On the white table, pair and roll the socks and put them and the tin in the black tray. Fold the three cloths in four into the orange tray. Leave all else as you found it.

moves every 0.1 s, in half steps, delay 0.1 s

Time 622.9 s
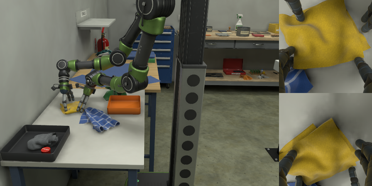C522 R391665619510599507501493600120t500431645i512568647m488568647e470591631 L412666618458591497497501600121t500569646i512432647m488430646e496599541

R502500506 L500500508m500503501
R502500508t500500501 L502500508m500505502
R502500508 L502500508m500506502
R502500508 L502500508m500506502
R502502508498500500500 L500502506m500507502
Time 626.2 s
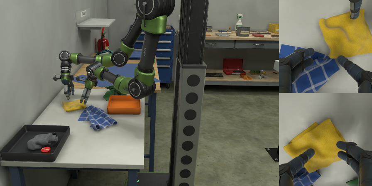C522 R391652629508600504503496600042t500471646i512529647m488530647e473592635 L419650605463593500493498600044t500531646i512471647m488469647e504603531

R511478544496504510500t500503500i500496500m500494500 L531478409504496492500t500497500i500502500m500502500
R513480544496504508500t500504499i500497499m500497499 L530480407504496490500t500495499i500503499m500503499
R515482542498504508500t500501500i500498500m500498500 L528482408502496490500t500489497i500508498m500509498
R517482542498506506500m500499500 L524486406502496490500t500499500i500501500m500502500
R525484540500506504500 L522490406500496488500t500494498i500506499m500506499
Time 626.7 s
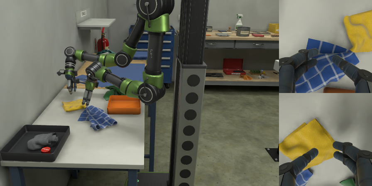C522 R394648639501600501507499600030t500476645i512523647m488523647e479595639 L426645583470595502490495599023t500519644i512480645m488479645e517604520

R531488536500506502500 L522492406500496488500t500505502i500497501m500498501
R535490533500506500500 L522492406500496488500i500498501
R537492533500508500500 L522494406500498488500
R537492533500508500500 L522494404500498488500
R537492533500506500500 L520494404500498488500
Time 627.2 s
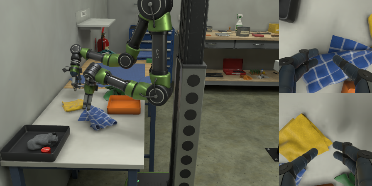C522 R399646646500600500511500599030t500476645i512523647m488523647e484597640 L430644565478598502488495599029t500524645i512478646m488478646e524604517

R537490533500506500500 L520494404498496488500
R537490533500506500500 L520494406498496488500
R537492533500508500500 L520494406498498488500
R535492531 L521494410500498488500
R532492527502506500500 L519494420500498490500
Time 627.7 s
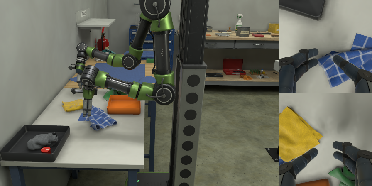C522 R407645653500600500516500599030t500476645i512523647m488523647e490599641 L434643545486599502485496599029t500524645i512477647m488477646e529603519

R526494520 L515496436500498492500
R518496514500504500500 L509498456498498494500
L506498476
R504498504
hold
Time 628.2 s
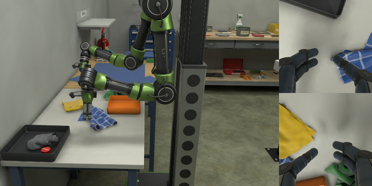C522 R411644657500600500519500598030t500476645i512523647m488523647e493600641 L437642534491600502484497599029t500524645i512477647m488477646e529603521

R502498500
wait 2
L500500502
L498500508
L490502524500498498500
L483502542500496498500
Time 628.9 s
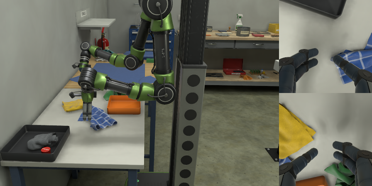C522 R411644657500600500519500598030t500476645i512523647m488523647e493600641 L436642535491600501484497599029t500524645i512477647m488477646e529603520

L475504560500494496500
L471506574500492496500
L469506581500492496500
L467506585500492496500
L467506585500492496500
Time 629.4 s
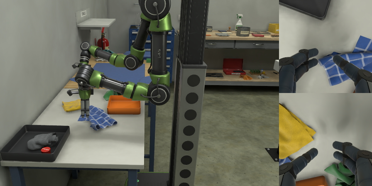C522 R411644657500600500519500598030t500476645i512523647m488523647e493600641 L431644547494600500480499598029t500524645i512477647m488477646e522604519

L467506585502492496500
L467506585502492496500
L465504585502492496500
L465506583500492496500
L467508583500492496500
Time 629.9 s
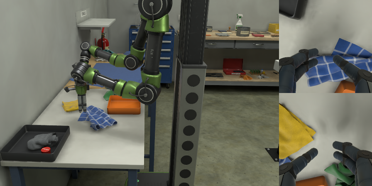C522 R411644657500600500519500598030t500476645i512523647m488523647e493600641 L424645565498600500474500596029t500524645i512477647m488477646e511604522

L469512583500492498500
L469514585502492500500
L471516582502492500500
L471516582502492500500
L471516582
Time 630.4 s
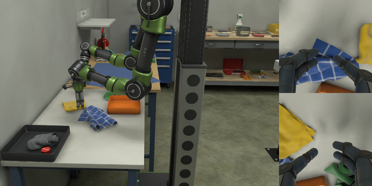C522 R411644657500600500519500598030t500476645i512523647m488523647e493600641 L416648583500600500468500595029t500524645i512477647m488477646e499602529

L471516582500494502500
L475516574500494502500
L479514562502494502500
L487508542502496502500
L492504524
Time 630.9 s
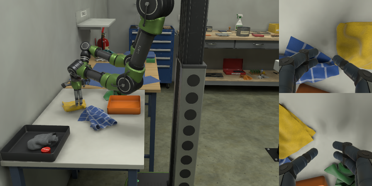C522 R411644657500600500519500598030t500476645i512523647m488523647e493600641 L410652601500600499463501593029t500524645i512477647m488477646e489598538

L498500510
hold
hold
hold
L500500498500498500500t500502500i500498500m500498500
L500504500
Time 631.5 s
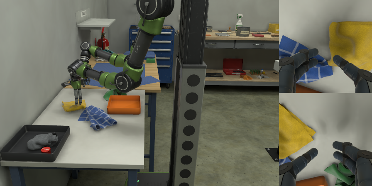C522 R411644657500600500519500598030t500476645i512523647m488523647e493600641 L409653604500600500463500593029t500524645i512477647m488477646e488597539

L496510504500496500500
L492516508500492500500
L486522512500488500500
L484528516500488500500
L484532516502488500500
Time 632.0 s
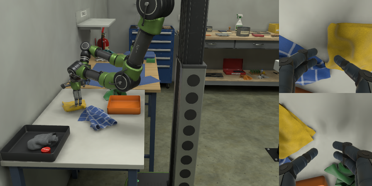C522 R411644657500600500519500598030t500476645i512523647m488523647e493600641 L408655605500600500459500591033t500526646i512475647m488476646e487597541

L486534516502490500500
L492532510
L494528508
L498520502
L500512502
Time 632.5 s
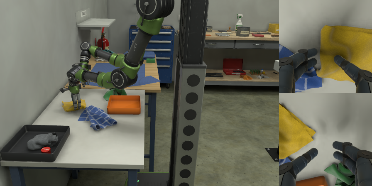C522 R411644657500600500519500598030t500476645i512523647m488523647e493600641 L405662608501600500453500588033t500526646i512475647m488476646e483595543

hold
hold
hold
L502498496500498502500t500496500i500504500m500504500
L504498494t500495500i500505500
L504498494t500495500i500505500m500505500
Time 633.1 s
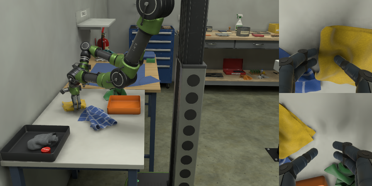C522 R411644657500600500519500598030t500476645i512523647m488523647e493600641 L404664609500600500453500588032t500525645i512476647m488476646e483594544

L504498494t500495500i500505500m500505500
L504498494t500495500i500505500
L504498494t500495500i500505500m500505500
L504498494t500495500i500505500m500505500
L504500494t500495500i500505500
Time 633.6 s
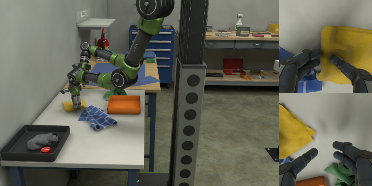C522 R411644657500600500519500598030t500476645i512523647m488523647e493600641 L405664608500600500452500588017t500517646i512483647m488483646e484595543

L504500494t500495500i500505500m500505500
L504498494t500495500i500505500m500505500
L504498494t500495500i500505500m500505500
Lt500495500i500506500m500505500
Lt500495500i500506500m500505500
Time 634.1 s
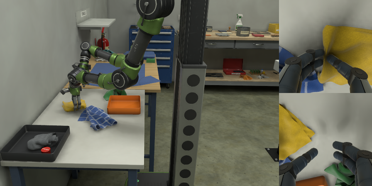C522 R411644657500600500519500598030t500476645i512523647m488523647e493600641 L405664607500600500452500588002t500510646i512491647m488490647e484595542

Lt500494500i500506500m500505500
Lt500498499i500507499m500507499
Li500508499m500508499
Lm500509498
Lt500491497i500506497m500506497
Lt500482492i500511493m500511494
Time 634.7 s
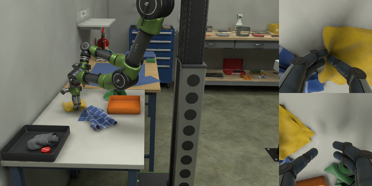C522 R411644657500600500519500598030t500476645i512523647m488523647e493600641 L405664607500600500452500588000t500512647i512496649m488494648e485595542

L502498498t500475487i500517490m500516491
Lt500474486i500519489m500519490
Li500520490
Lm500518491
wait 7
L502498498
L502494500500502500500
L504486504500506500500
L506478508500510500500
L506470512500512500500
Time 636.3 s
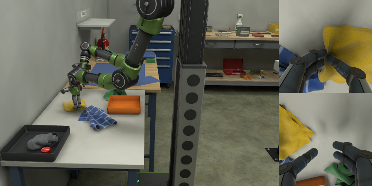C522 R411644657500600500519500598030t500476645i512523647m488523647e493600641 L406662607500600500455500589000t500510646i512494648m488494647e484595542

L506466516500514500500
L506462518500516500500
L506460518500518500500
L508460516500518500500
L508458516500518498500
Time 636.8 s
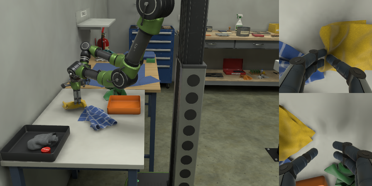C522 R411644657500600500519500598030t500476645i512523647m488523647e493600641 L407655611499600500466500594000t500510646i512494648m488494647e483595544

L508460514500518498500
L508458514500520500500
L508458514500520500500
L508458514500520500500
L508458514500520500500
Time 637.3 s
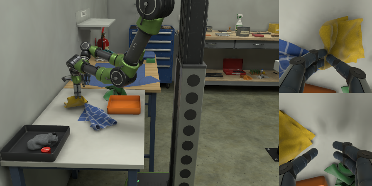C522 R411644657500600500519500598030t500476645i512523647m488523647e493600641 L408647614500600500478500597000t500510646i512494648m488494647e482594546

L508460514500520500500
L508464514500518498500
L506468510500516498500
L504476506
L504486504500506500500
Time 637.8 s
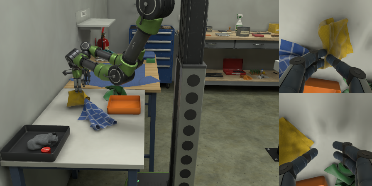C522 R411644657500600500519500598030t500476645i512523647m488523647e493600641 L409639617500600500492500600000t500510646i512494648m488494647e479592548

L502492500
hold
hold
L502498498
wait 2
L502500498
L502502494
L502506488
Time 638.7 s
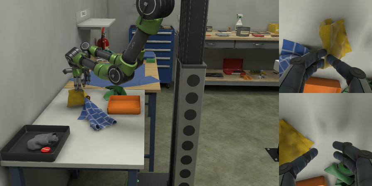C522 R411644657500600500519500598030t500476645i512523647m488523647e493600641 L409639618500600499493501600000t500510646i512494648m488494647e479591548

L502512482500502502500
L502518476
L502524470
L499526468502502500500
L499526466502504500500
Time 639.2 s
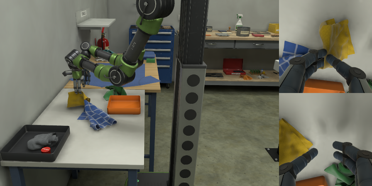C522 R411644657500600500519500598030t500476645i512523647m488523647e493600641 L409642614500600499493501600000t500510646i512494648m488494647e481593546

L499526466
L501528468
L501528468500502500500
L499528468500504500500
L499528468
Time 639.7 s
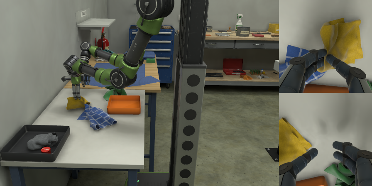C522 R411644657500600500519500598030t500476645i512523647m488523647e493600641 L409648608500600500495500600000t500510646i512494648m488494647e482595543

L502528470500504500500
L502528470
L502528470
L502530470500502502500
L502530470
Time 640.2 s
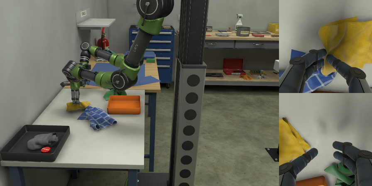C522 R411644657500600500519500598030t500476645i512523647m488523647e493600641 L408655601500600500498500600000t500510646i512494648m488494647e484596539

L502530470
L502528470
L504526474
L504522478
L504516484
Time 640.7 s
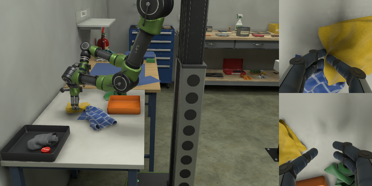C522 R411644657500600500519500598030t500476645i512523647m488523647e493600641 L409661595499600500498500600000t500510646i512494648m488494647e486597537

L502508490
L502504494
hold
hold
hold
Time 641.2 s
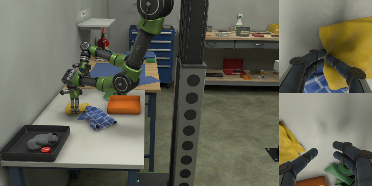C522 R411644657500600500519500598030t500476645i512523647m488523647e493600641 L409663593499600500498500600000t500510646i512494648m488494647e486597536

hold
L502498496500500498500i500520490
L502498494t500485491i500511493m500509494
L502498492t500502497i500494498m500494498
L502498492t500515499i500482499m500483499
L502498492t500518500i500480500m500481500
L502498492
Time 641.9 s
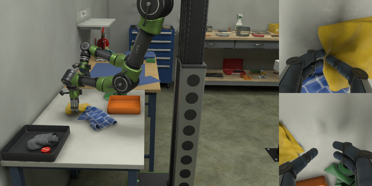C522 R411644657500600500519500598030t500476645i512523647m488523647e493600641 L409663593500600500498500600006t500512644i512489646m488489646e486597536

L502498492t500506500i500493500m500493500
L502498490t500501500
L500498490
hold
L502500494
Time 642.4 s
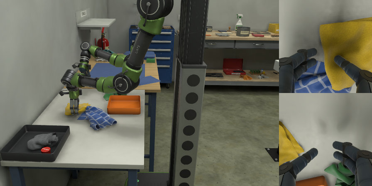C522 R411644657500600500519500598030t500476645i512523647m488523647e493600641 L409663591500600500498500600035t500526645i512475647m488475646e486598535

L502500496
hold
hold
L502494498
L502486498
L504470494
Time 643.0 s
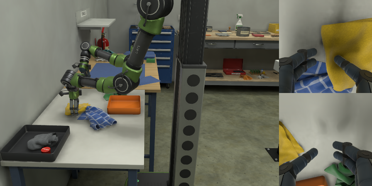C522 R411644657500600500519500598030t500476645i512523647m488523647e493600641 L409663591500600500498500600034t500526645i512475647m488475646e486598535

L506456486
L514446470500496500500
L525448452500494500500
L535456433500492500500
L541464421500490500500
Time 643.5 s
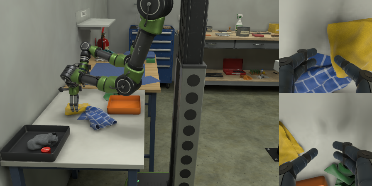C522 R411644657500600500519500598030t500476645i512523647m488523647e493600641 L410655586500600500497500600034t500526645i512475647m488475646e490599532

L545468415500490500500
L547470413500488500500
L547472411500488498500
L547474411500488498500
L545478411498490498500
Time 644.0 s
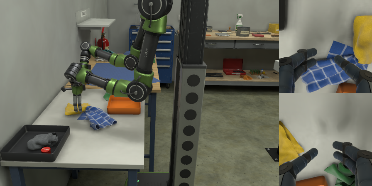C522 R411644657500600500519500598030t500476645i512523647m488523647e493600641 L420647567500600501488499599034t500526645i512475647m488475646e506603523

L545482409498490500500
L544486407498492500500
L544488407498492500500
L542490407500492500500
L541490409500492500500
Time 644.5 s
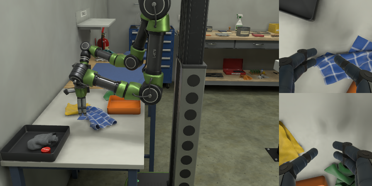C522 R411644657500600500519500598030t500476645i512523647m488523647e493600641 L429644550500600501482499598034t500526645i512475647m488475646e516604520

L537492417500492500500
L531494429498492498500
L523496450
L514496470
L508498486
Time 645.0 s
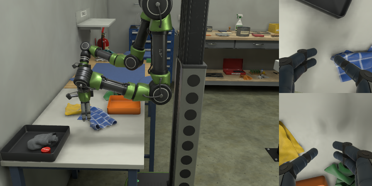C522 R411644657500600500519500598030t500476645i512523647m488523647e493600641 L436642533500600501476499597034t500526645i512475647m488475646e524604520

hold
hold
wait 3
R502500496t500502500i500498500m500498500
R500502490500498500500t500508497i500493498m500493498
R498508474500492500500t500502499i500498499m500498499
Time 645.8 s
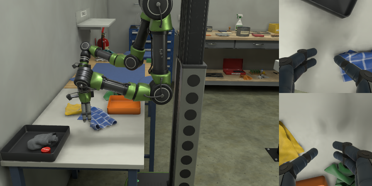C522 R411644657500600500519500598030t500476645i512523647m488523647e493600641 L436642532501600500476500597034t500526645i512475647m488475646e525604521

R495514458500486500500t500509497i500493498m500493498
R493520440500482500500t500499502i500500501m500500501
R491524428500478500500t500502500i500498500m500498500
R489528422500478500500t500497502i500502501m500502501
R489530420500478500500
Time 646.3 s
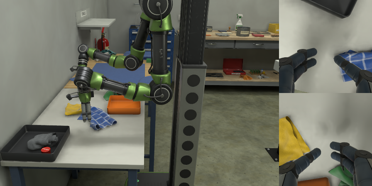C522 R409648646500600500508500600019t500482644i512518646m488518646e493600638 L436642532501600500476500597034t500526645i512475647m488475646e525604521

R491534422500480500500
R493536424500484500500
R495536432500488500500
R495532442500492500500
R497522460
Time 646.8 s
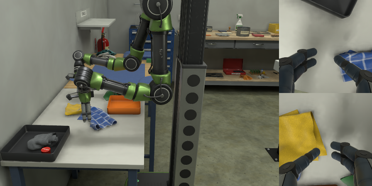C522 R407655632501600501496499600021t500480645i512519646m488519646e492600635 L436642532501600500476500597034t500526645i512475647m488475646e525604521

R500512476498496502500
R500504488
hold
R502500498500500500500
hold
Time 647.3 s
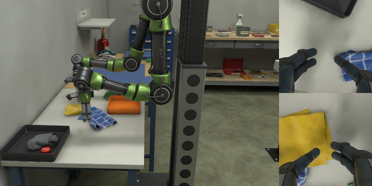C522 R407658626500600500493500600021t500480645i512519646m488519646e491600634 L436642532501600500476500597034t500526645i512475647m488475646e525604521

hold
hold
hold
R502498502
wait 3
R502500500
R502502498
R500508494500498500500
